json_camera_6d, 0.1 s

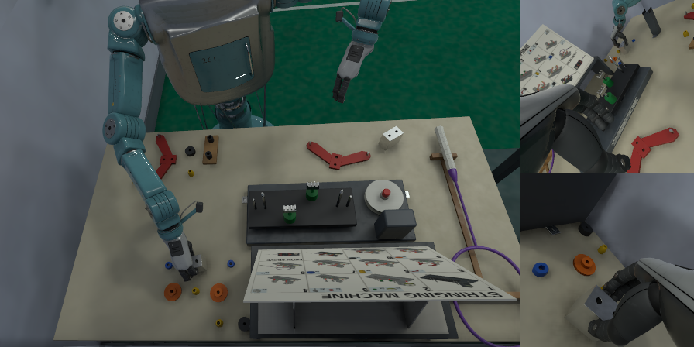R -200 262 928, 9 47 88, 17 86 -47, 30, tips 15 25 124, 23 70 125, 6 70 125. L 240 -243 910, 9 47 88, 44 -81 39, 50, tips 15 -14 124, 23 -79 125, 6 -79 125. Base. Camera 972, -9 -47 -88
{"right": {"position": [-0.200, 0.262, 0.928], "rotation": [0.981, -0.194, 0.006, 0.173, 0.863, -0.474], "gripper": 0.030, "thumb": [0.015, 0.025, 0.124], "index": [0.023, 0.070, 0.125], "middle": [0.006, 0.070, 0.125]}, "left": {"position": [0.240, -0.243, 0.910], "rotation": [-0.895, -0.349, 0.276, 0.436, -0.812, 0.387], "gripper": 0.050, "thumb": [0.015, -0.014, 0.124], "index": [0.023, -0.079, 0.125], "middle": [0.006, -0.079, 0.125]}, "base": [0.000, 0.000, 0.000]}

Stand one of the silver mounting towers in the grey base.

{"right": {"position": [-0.200, 0.259, 0.924], "rotation": [0.982, -0.190, 0.004, 0.169, 0.864, -0.474], "gripper": 0.015, "thumb": [0.017, 0.049, 0.117], "index": [0.022, 0.058, 0.122], "middle": [0.006, 0.057, 0.121]}, "left": {"position": [0.240, -0.243, 0.910], "rotation": [-0.895, -0.349, 0.276, 0.436, -0.812, 0.387], "gripper": 0.050, "thumb": [0.015, -0.015, 0.124], "index": [0.023, -0.080, 0.125], "middle": [0.006, -0.079, 0.125]}, "base": [0.000, 0.000, 0.000]}
